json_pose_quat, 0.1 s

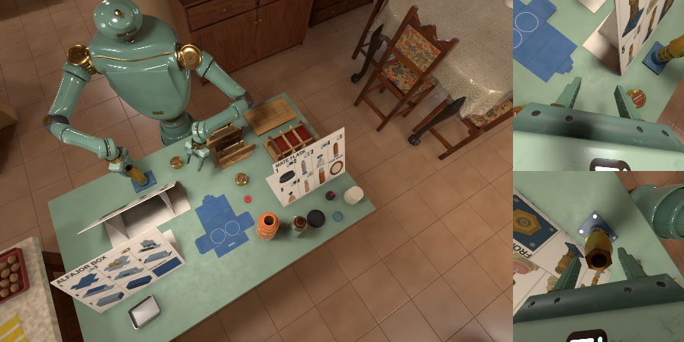R 477 -110 188, -1 0 -100, -100 9 1, 68. L 478 201 181, 43 -35 -83, -61 -79 1, 62. Base. Camera 1009 459 1303, -39 4 -92, 7 100 2
{"right": {"position": [0.477, -0.110, 0.188], "rotation": [0.006, 0.676, -0.737, -0.004], "gripper": 0.068}, "left": {"position": [0.478, 0.201, 0.181], "rotation": [0.099, 0.905, -0.309, 0.273], "gripper": 0.062}, "base": [0.000, 0.000, 0.000]}

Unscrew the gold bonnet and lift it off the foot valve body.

{"right": {"position": [0.476, -0.110, 0.186], "rotation": [0.005, 0.676, -0.736, -0.004]}}
